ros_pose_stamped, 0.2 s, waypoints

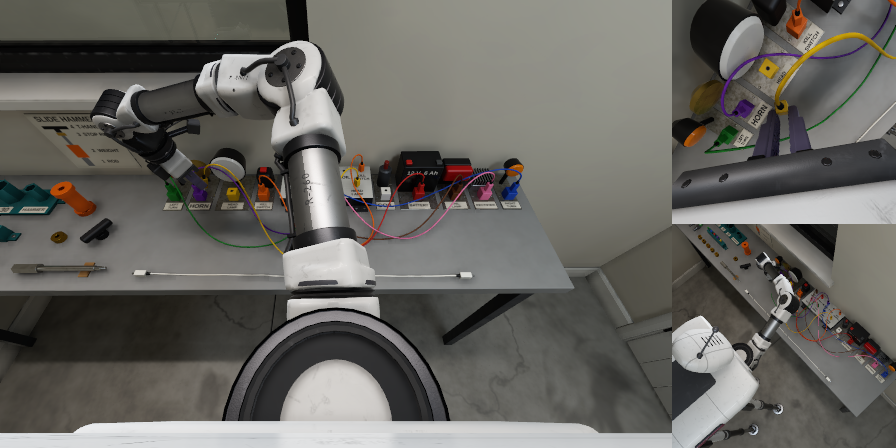R 720 342 942, 20 -17 -97, -67 -74 -1, 13. Base. Head 0 55. Camera 242 0 1443, 57 0 -82, 0 -100 0
pose: {position: {x: 0.7202, y: 0.3423, z: 0.9422}, orientation: {x: 0.925, y: -0.357, z: 0.124, w: 0.044}}
gripper: {position: 0.0126}
base: {forward: 0.0000, left: 0.0000, turn_left: 0.000}
head: {pan: 0.000, tilt: 0.959}

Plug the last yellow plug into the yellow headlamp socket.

pose: {position: {x: 0.7502, y: 0.3323, z: 0.9322}, orientation: {x: 0.930, y: -0.282, z: 0.228, w: 0.064}}
gripper: {position: 0.0000}
base: {forward: 0.0000, left: -0.0005, turn_left: 0.000}
head: {pan: -0.002, tilt: 0.959}
